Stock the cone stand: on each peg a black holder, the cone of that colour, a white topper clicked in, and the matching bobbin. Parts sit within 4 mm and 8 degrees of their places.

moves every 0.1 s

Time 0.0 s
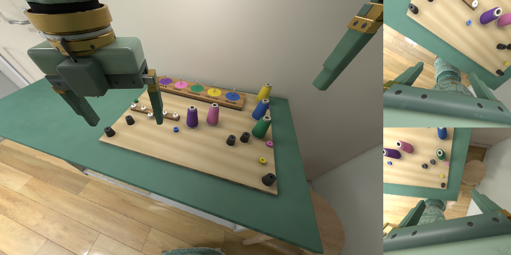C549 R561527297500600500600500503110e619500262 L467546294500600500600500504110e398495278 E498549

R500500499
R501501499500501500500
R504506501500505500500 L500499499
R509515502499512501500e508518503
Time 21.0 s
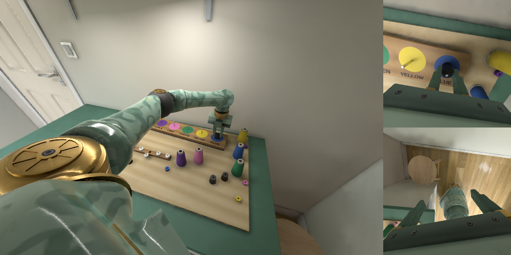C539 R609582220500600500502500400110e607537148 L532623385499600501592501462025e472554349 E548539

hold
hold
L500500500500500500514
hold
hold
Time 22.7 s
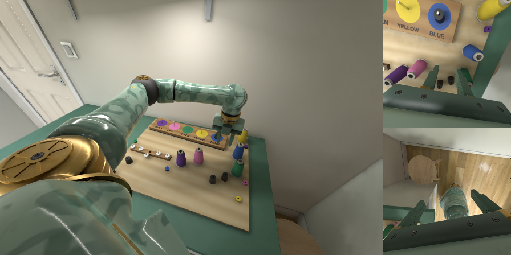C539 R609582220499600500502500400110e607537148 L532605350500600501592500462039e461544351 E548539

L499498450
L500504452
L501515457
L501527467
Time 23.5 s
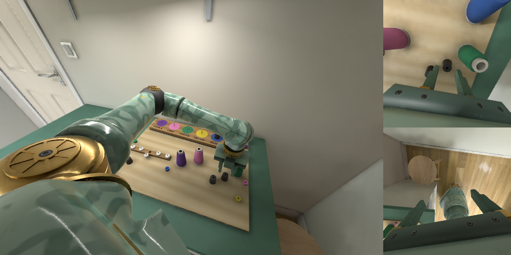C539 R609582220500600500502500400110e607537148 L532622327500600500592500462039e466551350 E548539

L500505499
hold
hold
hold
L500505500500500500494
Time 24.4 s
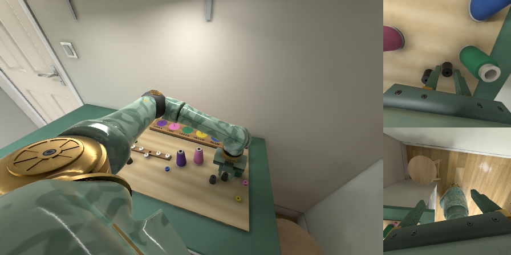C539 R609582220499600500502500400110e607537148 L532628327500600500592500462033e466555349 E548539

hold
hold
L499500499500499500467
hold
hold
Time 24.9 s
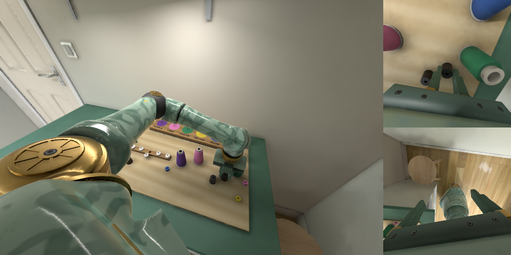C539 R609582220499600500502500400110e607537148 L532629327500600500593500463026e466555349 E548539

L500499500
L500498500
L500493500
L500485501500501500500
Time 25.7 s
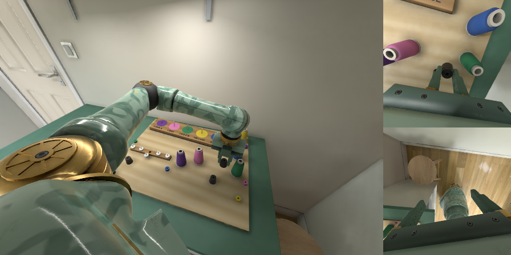C539 R609582220499600500502500400110e607537148 L530613336500600500592500462025e461548351 E548539

L486478543
L486484546
L485489547
L485493547
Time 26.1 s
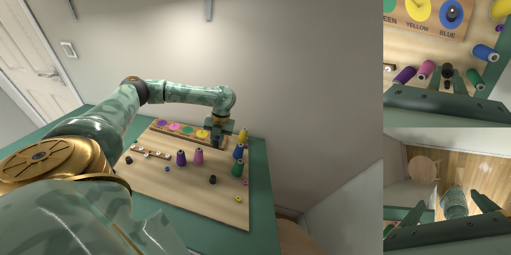C539 R609582220499600500502500400110e607537148 L523607357500600500592500462025e453544351 E548539

L485495548
L484497548
L484499548
L485500547
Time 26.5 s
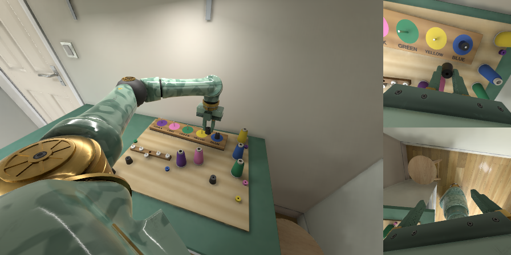C539 R609582220500600500502500400110e607537148 L516606378500600500592500462025e450545351 E548539

L486503545
L488506541
L491509528
L496510513
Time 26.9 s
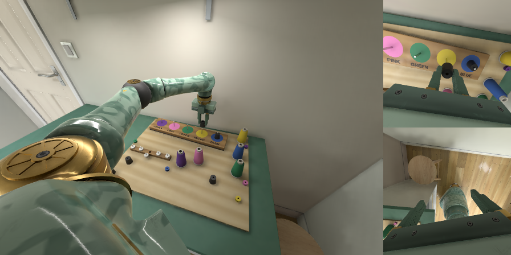C539 R609582220500600500502500400110e607537148 L512609393499600500592500462025e454547351 E548539

L499509504
L500506501
L500504500
L500503500
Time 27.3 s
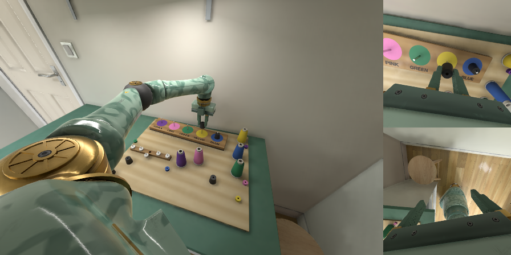C539 R609582220500600500502500400110e607537148 L512612393499600500592501462025e454548351 E548539

hold
L500500499
hold
hold
hold
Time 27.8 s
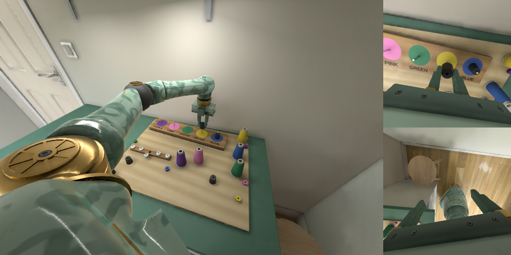C539 R609582220499600500502500400110e607537148 L512612393499600501592501462025e455548351 E548539

L499501499
L499503499
L500505499
L500506500
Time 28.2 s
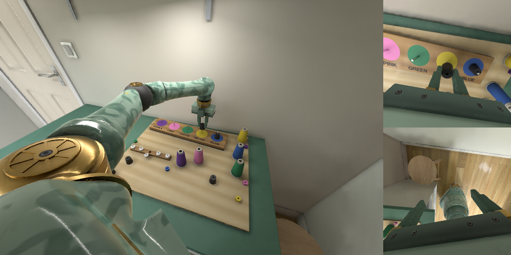C539 R609582220499600500502500400110e607537148 L512614393499600500592501462025e454549351 E548539

L500510500
L500514499
L500517499
L500516500
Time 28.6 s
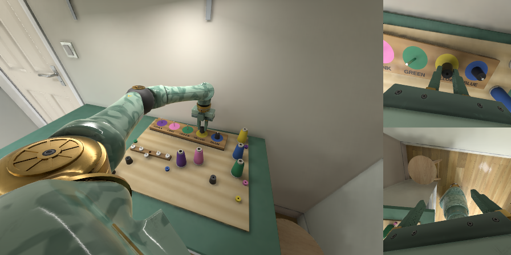C539 R609582220500600500502500400110e607537148 L512620393499600501592501462025e455551351 E548539

L500513500e503502499
L500508499
L500503499
hold
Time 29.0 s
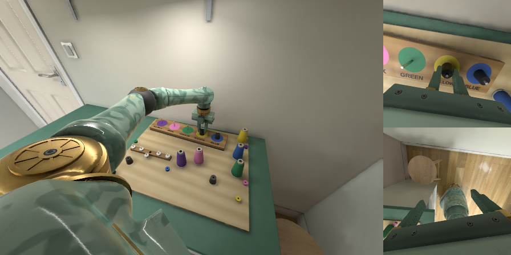C539 R609583220500600500502500400110e607537148 L512624393499600501592501462025e457553351 E548539

hold
L500500500500500500514
hold
hold
hold
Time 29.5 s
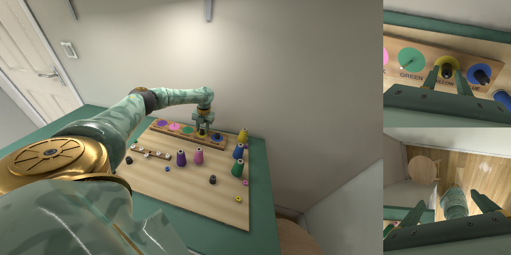C539 R609583220499600500502500400110e607537148 L512624393499600501592501462039e457553350 E548539

L499496499
L499490499
L500479495
L501468486
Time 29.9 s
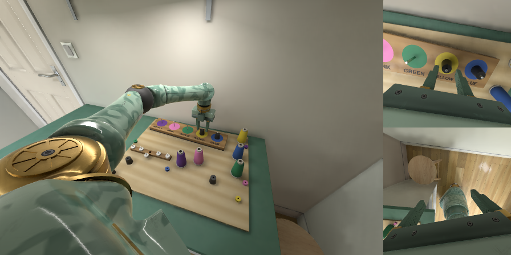C539 R609583220499600500502500400110e607537148 L512617391499600501592501462039e455551351 E548539

L503466473
L504472459
L505480449
L505487445499500500500
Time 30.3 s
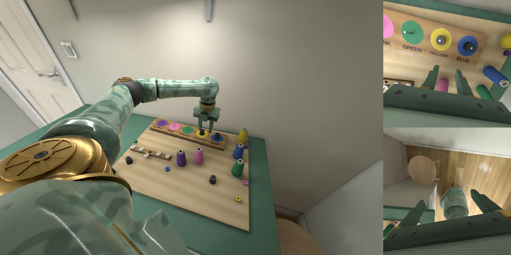C539 R609583220499600500502500400110e607537148 L514607373500600501592501462039e447545351 E548539

L506493444
L506498444
L506501443
L506504443
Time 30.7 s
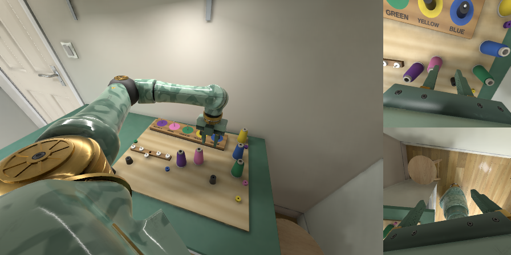C539 R609583220499600500502500400110e607537148 L517606349500600501592500462039e445544351 E548539

L506509444
L506515446
L505524453
L504533465
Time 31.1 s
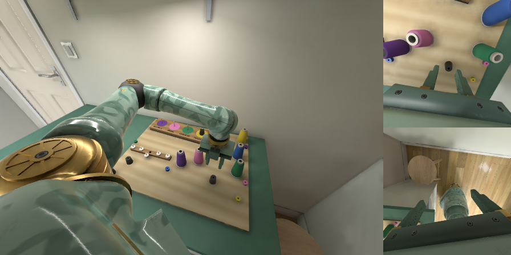C539 R609583220499600500502500400110e607537148 L519614328500600500592500462039e451546351 E548539

L502533479
L500524491
L500514498
hold
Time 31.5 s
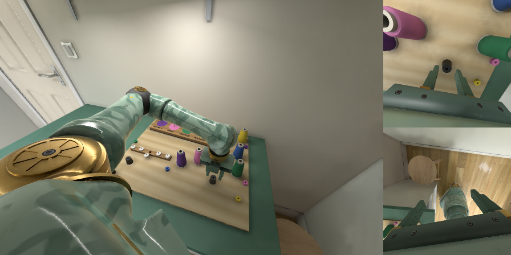C539 R609583220500600500502500400110e607537148 L520623324500600500592500462039e455552350 E548539

hold
hold
L499505500500499500494
L499511501
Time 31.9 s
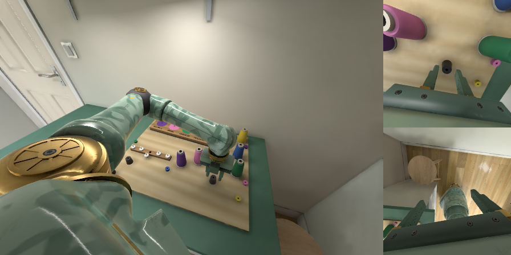C539 R609583220500600500502500400110e607537148 L519625324500600499593500463039e455553350 E548539

L499513501
L500512500
L500507499
hold
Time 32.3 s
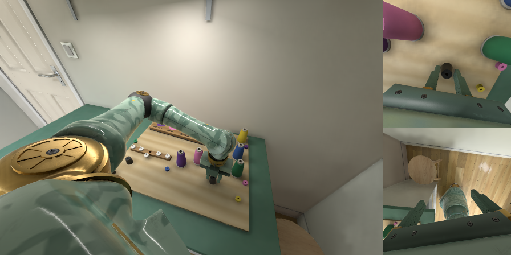C539 R609583220499600500502500400110e607537148 L520629324500600499593500463033e455555350 E548539

hold
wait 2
L499500500500500500467
hold
hold
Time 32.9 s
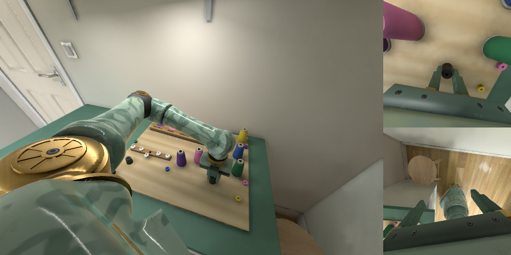C539 R609583220499600500502500400110e607537148 L519629324500600499593500463025e455556350 E548539

hold
L500496500
L500489500
L499478502
L497465507
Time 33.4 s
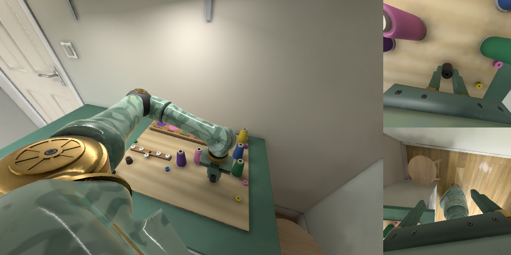C539 R609583220499600500502500400110e607537148 L519626324500600499593500463025e454553350 E548539

L494459516
L490459527
L486466538
L483476545
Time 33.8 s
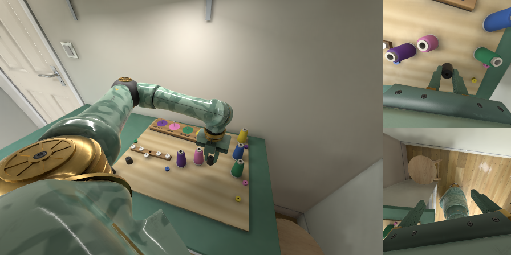C539 R609583220499600500502500400110e607537148 L515608336500600500593499463025e445544351 E548539

L482486549
L482492551
L481497551
L480500551
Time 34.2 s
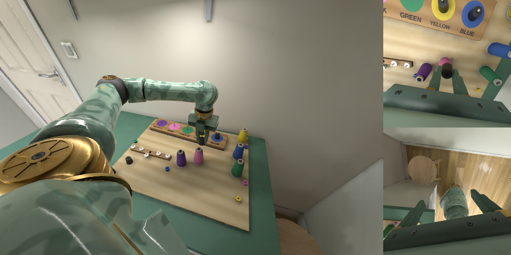C539 R609583220499600500502500400110e607537148 L507604358500600499593500463025e437543349 E548539

L481501551
L482501551
L482503552
L481504552
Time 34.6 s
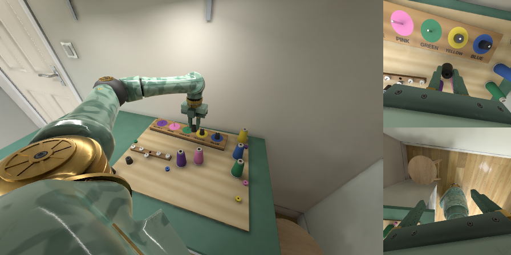C539 R609583220500600500502500400110e607537148 L499604380500600499593500463025e436544349 E548539

L482506549e511501503
L484509545502501500500e515502504
L488511535
L493512520
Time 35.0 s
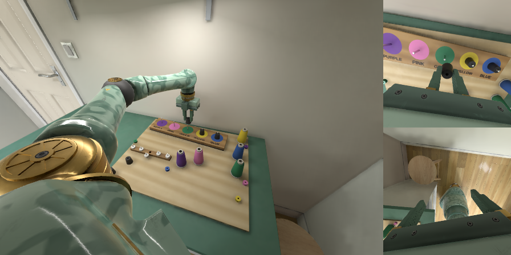C539 R609582220500600500502500400110e607537148 L492608399500600500592500462025e441545350 E548539

L498511508
L500508502
L500506500
L500504500
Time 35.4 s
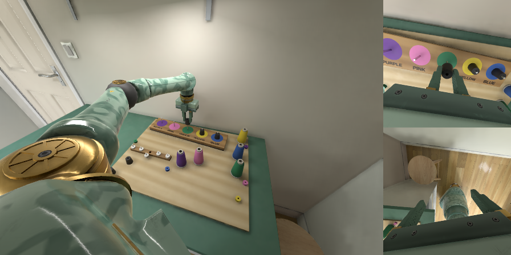C539 R609583220499600500502500400110e607537148 L491612402499600501592501462025e443547350 E548539

hold
hold
L500500499
hold
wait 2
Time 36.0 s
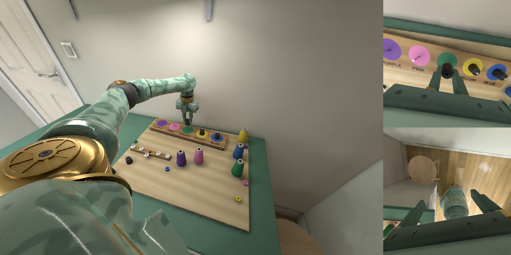C539 R609583220499600500502500400110e607537148 L492612402499600501592501462025e443547350 E548539

L500501500
L500503499
L500505499
L499506500
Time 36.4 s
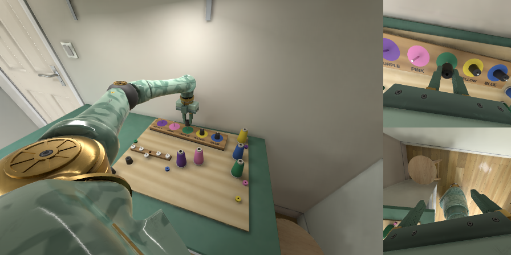C539 R609583220499600500502500400110e607537148 L492614402499600501592501462025e443547350 E548539

L499510500
L500514499
L500517500
L500517500
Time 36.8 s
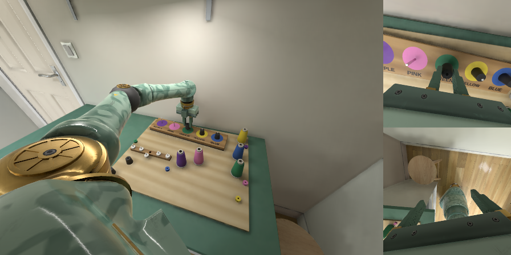C539 R609583220500600500502500400110e607537148 L492621402499600501592501462025e444550350 E548539

L500513500
L500508499
L500503499
hold
hold
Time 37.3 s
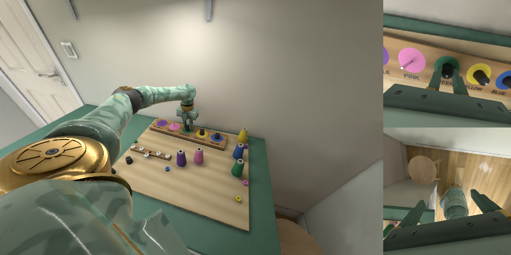C539 R609583220500600500502500400110e607537148 L492624402499600501592501462025e445552350 E548539

L500501500499500500515
hold
hold
hold
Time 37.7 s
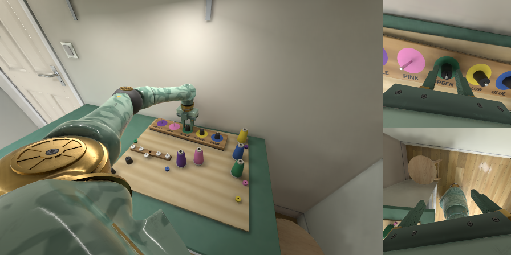C539 R609583220499600500502500400110e607537148 L492624402499600500592501462040e445552350 E548539

L499498499
L499492500501500500500
L498485499
L490476492
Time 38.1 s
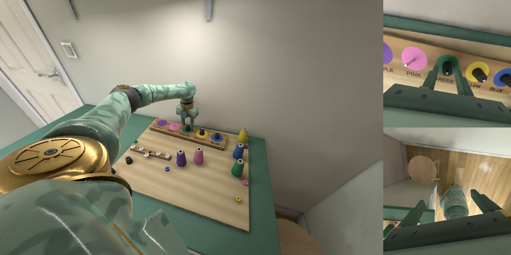C539 R609583220499600500502500400110e607537148 L491620401499600501592501462040e444550350 E548539

L480471484
L470474475
L463483469
L459490467
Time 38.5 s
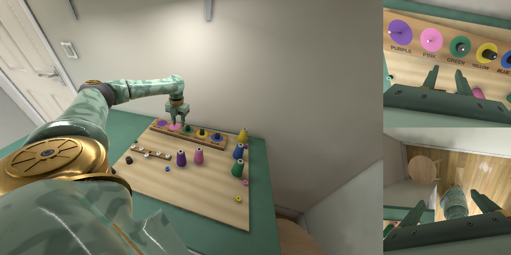C539 R609583220499600500502500400110e607537148 L478610390500600502592501462040e426545345 E548539

L458495466
L458498466
L458499466
L458500465e461491468
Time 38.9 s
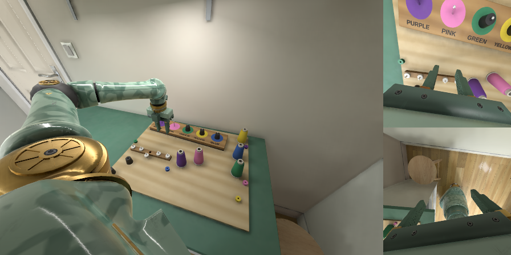C539 R609583220499600500502500400110e607537148 L460609375500600502592501462040e406541333 E548539

L458501465e463493464
L458502465e466493461
L458502465e469492459
L458503465e472492456
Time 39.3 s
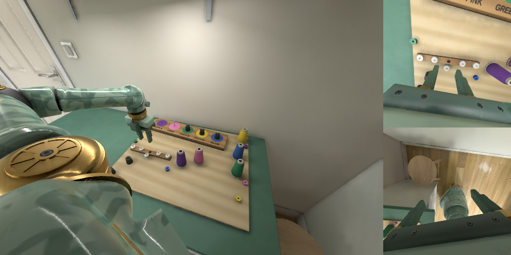C539 R609582220499600500502500400110e607537148 L442610360500600501592500462040e391538317 E548539

L458503466e475493454
L458505465e478495451
L458506466e481496449
L459508466e486498450
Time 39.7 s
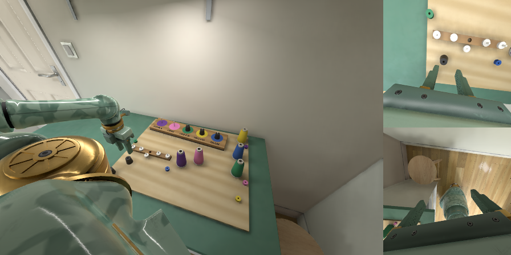C539 R609582220499600500502500400110e607537148 L424612345500600501592500462040e381535295 E548539

L461510468e490501452
L465517471e494506458
L471522476e497503470
L483521486e499494489
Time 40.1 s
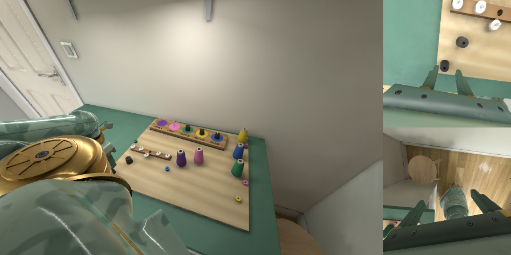C539 R609582220500600500502500400110e607537148 L411620334500600501592500462040e378537277 E548539

L493516495e501492505
L499509499e501495507
Le500497502
hold
